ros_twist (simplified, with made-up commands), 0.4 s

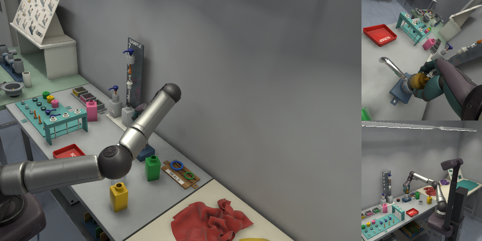R 615 -83 144, 1 0 -100, 5 100 0, 44, tips 18 16 124, 25 75 125, 7 75 126, -10 43 56, -22 42 50. Base. Camera -160 -702 857, 72 41 -55, 56 -82 13

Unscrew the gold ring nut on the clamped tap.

twist: {linear: {x: 0.000, y: -0.001, z: 0.001}, angular: {x: 0.00, y: 0.00, z: -0.66}}
gripper: {position: 0.059}
thumb: {thumb_x: 0.000, thumb_y: -0.038, thumb_z: -0.002}
index: {index_x: 0.001, index_y: 0.035, index_z: -0.002}
middle: {middle_x: 0.001, middle_y: 0.034, middle_z: -0.002}
ring: {ring_x: 0.001, ring_y: -0.003, ring_z: 0.009}
little: {little_x: 0.002, little_y: -0.005, little_z: 0.005}
cmd_vel: {linear: {x: 0.000, y: 0.000}, angular: {z: 0.000}}
